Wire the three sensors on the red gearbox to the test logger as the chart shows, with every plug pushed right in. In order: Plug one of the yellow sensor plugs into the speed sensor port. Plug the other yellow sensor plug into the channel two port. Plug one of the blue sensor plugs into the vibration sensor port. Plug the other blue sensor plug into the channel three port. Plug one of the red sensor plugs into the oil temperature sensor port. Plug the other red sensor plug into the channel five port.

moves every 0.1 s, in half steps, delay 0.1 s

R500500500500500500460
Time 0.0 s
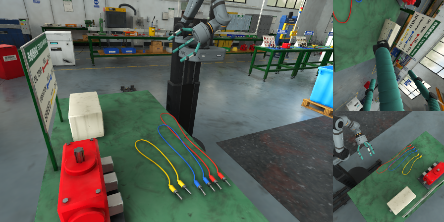C527 R513541507418555484503476403128e549453542

R500498500500500500460
R500496500500500500460
R500496500500500500460
R500498500500500500460
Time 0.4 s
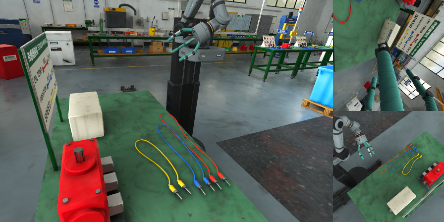C527 R513541507418555484503476403108e549453542

R500500500500500500460
R500500500500500500460
R500500500500500500460
R500500500500500500460
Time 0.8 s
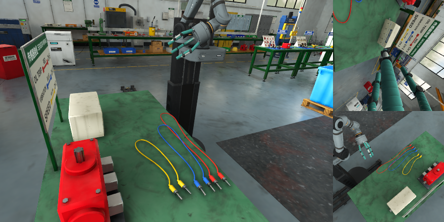C527 R513541507418555484503476403072e549453542

R500500500500500500460 B502500498
R500500500500500500463 B510500492
B521500483
B532500473
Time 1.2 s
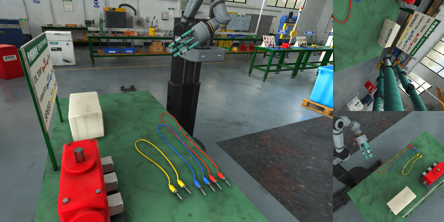C527 R512540505418555486500476403036e549453539

B541501465
B550503459
B557505454
B562507449
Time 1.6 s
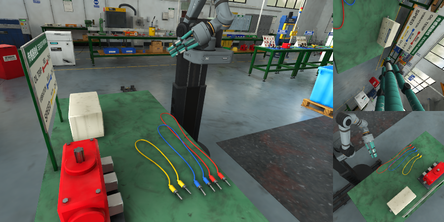C527 R510541491416555496489476404026e551452521

B564509447
B564512447
B563515447
B559516449
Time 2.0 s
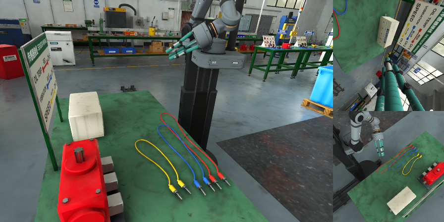C527 R508541474417555510473476407026e553453497

B553517453
B546517458
B538516465
B529513474
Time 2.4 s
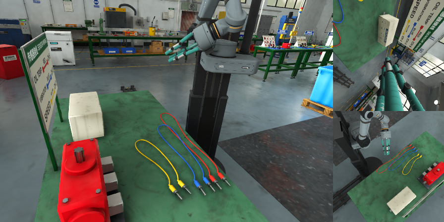C527 R508541463419555521461476411026e556453480

B520509482
B509505491
hold
hold
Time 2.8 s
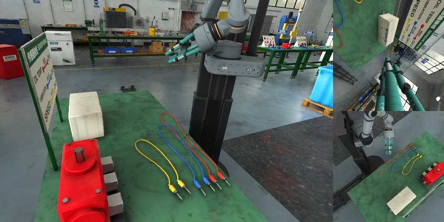C527 R509541460420555524458476412026e556453476

hold
hold
hold
hold
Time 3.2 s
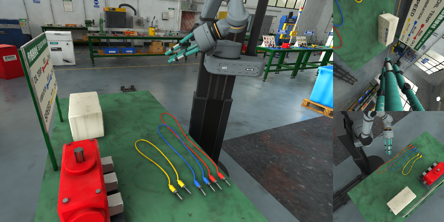C527 R508541460420555523458476412026e556453476

hold
hold
hold
hold
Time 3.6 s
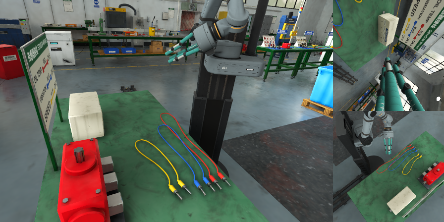C527 R508541461420555523458476412026e556453476

hold
R502502499499504498500
R503506497499506498500
R505508496500508497500
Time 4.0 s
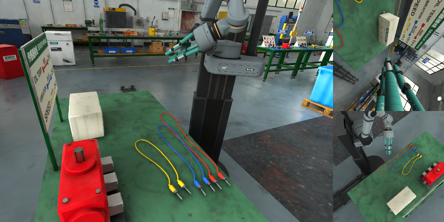C527 R509541460421555525456476414026e556453475

R507510497499512496500
R509512495498516494500
R511514494497518493500e494502474
R514516492495520491500e496502473
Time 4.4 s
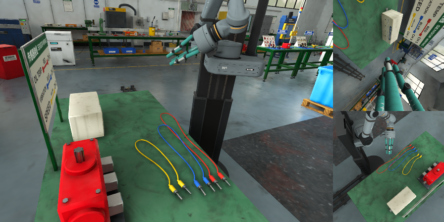C527 R511544459427559533445477420026e555454470

R516518487495522491500e495504465
R519520485495524491500e495506463
R522524482494526489500e494508461
R526526479493528488500e493510459
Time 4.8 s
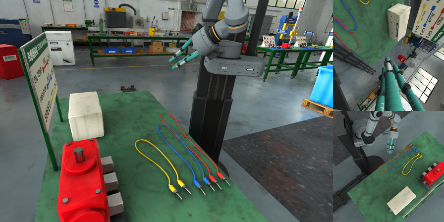C527 R515549456438566544429479432026e554455462

R527526473493532488500e489512458
R529526469492534486500e488512456
R531528462490534485500e486512457
R535528457487534484500e486512457
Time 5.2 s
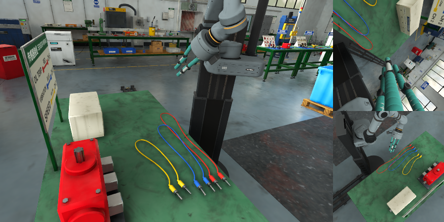C527 R522554449458574553413484454026e552458452

R535528451487536484500e486514457
R534530444487538484500e485516456
R534528440485538484500e483516460
R531526434483538485500e483514463
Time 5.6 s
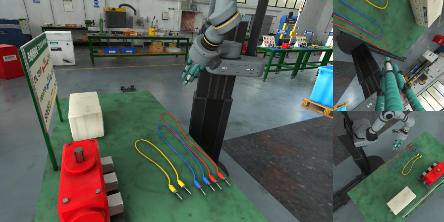C527 R530561437484582554402492482026e548462441

R526524430482538484500e481516464
R522524426480538485500e481516467
R520522420480538485500e480518472
R513518417479538486500e480518475
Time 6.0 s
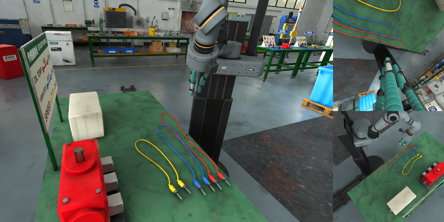C527 R535566420509589544401504512026e544466433

R506516418477538488500e479516481
R502512419477538488500e480516485
R494510420477538488500e483518488
R488506422476536489500e484518493
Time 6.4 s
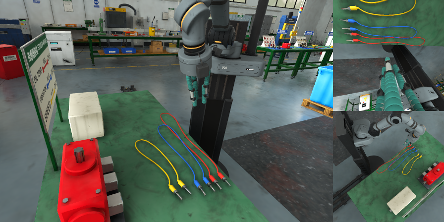C527 R536568402528593525409517538026e539471429

R481502425475534492500e484516500
R476498432475532492500e484516503
R470496437477532493500e485516504
R466494442478530495500e488516507
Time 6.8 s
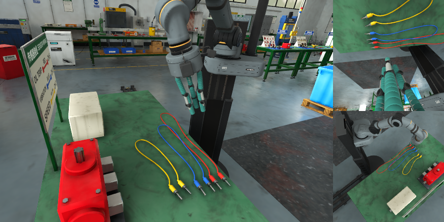C527 R531568386538592500423531556026e536476428

R464494449478528495500e490516510
R462492456479528496500e492514512
R461488462480526498500e493512513
R461488467480522498500e494514515
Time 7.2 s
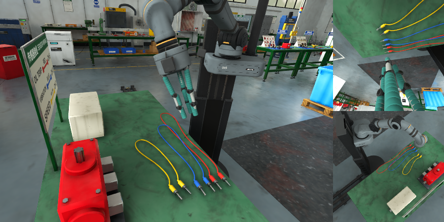C527 R523566376539589479437543565026e533479430

R461488475482520499500e497514515
R464488480484520500500e497510515
R467488485486518498500e497512515
R470488488487514500500e497512513
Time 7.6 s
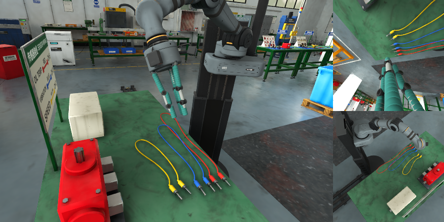C527 R515563371536585462447552567026e532482434

R474490490490512500500e498510510
R478492492492510499500e498508510
R482494497493508501500e499506508
R487496497496506501500
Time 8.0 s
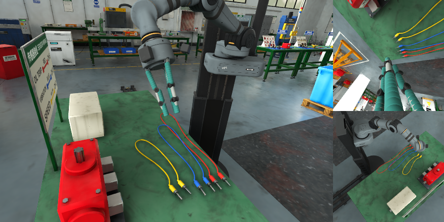C527 R510561369533582454453557567026e532484436

R493498498
hold
hold
hold
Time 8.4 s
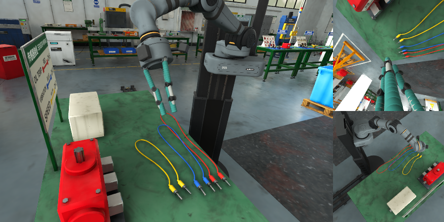C527 R509561369533582453453557568026e531485436

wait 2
R500508500e501508502
R500518500e500518500
R500526500e501528502
R500534500e501534502
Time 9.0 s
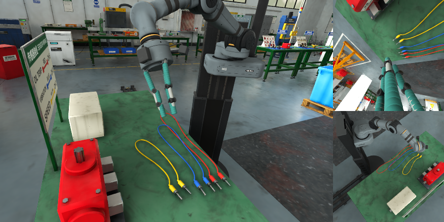C527 R509564369533582453453557568026e531488436

R500546500e501544502
R500552500e500548500
R500558500e500552500
R500554500e500550500
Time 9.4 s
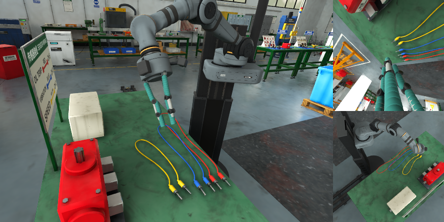C527 R509574369533582453453557568026e531499436

R500546500e501546502
R500540500e501542502
R500544500e501544502
R500546500e500546500
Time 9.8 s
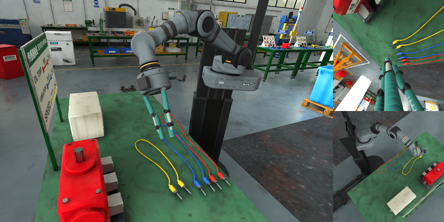C527 R509585369532582453453557568026e531509436

R500544500e501544502
R500544500e501544502
R500544500e501544502
R500546500e500546500
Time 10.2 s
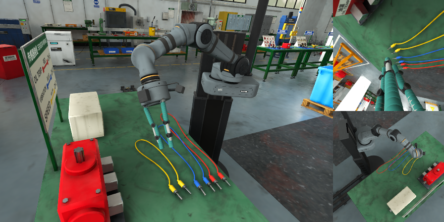C527 R509595369532582453453557568026e531519436

R500544500e501544502
R500544500e501544502
R500546500e500546500
R500546500e500546500
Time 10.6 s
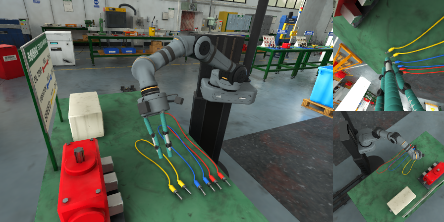C527 R509605369533582453453557568026e531529436

R499544498e501544502
R500542500e501544502
R500538500e501542502
R500532500e503538503
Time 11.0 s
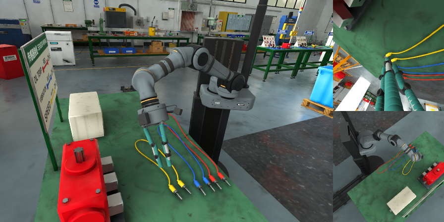C527 R509615369533582453453557568026e531539436

R500522500e500526500
R500512500e503514500
Re500502500
hold
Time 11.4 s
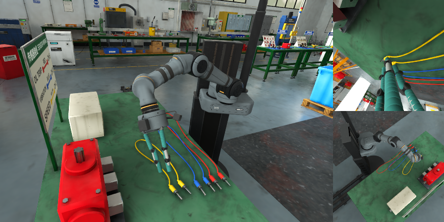C527 R509618369532582453453557568026e531542436

hold
hold
R505508493
R510518487497500500500
